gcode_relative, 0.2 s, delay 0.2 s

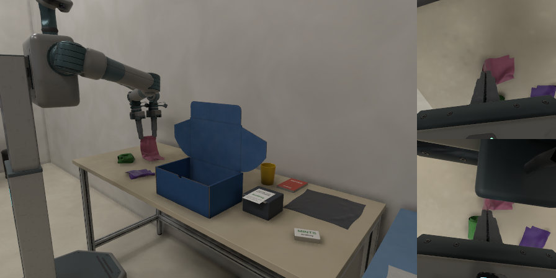R 540 181 137, 7 -11 -99, 0 -99 11, 2. L 635 180 138, -7 -11 -99, 0 -99 11, 3. Base. Camera -204 -1446 528, 61 76 -23, 78 -62 0

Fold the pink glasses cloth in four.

T1 G91 G1 X-0.3 Y10.0 Z-9.2 A-0.5 B0.1 C0.0 S0.7
T2 G91 G1 X-0.6 Y10.0 Z-8.7 A-0.6 B0.1 C0.0 S1.2
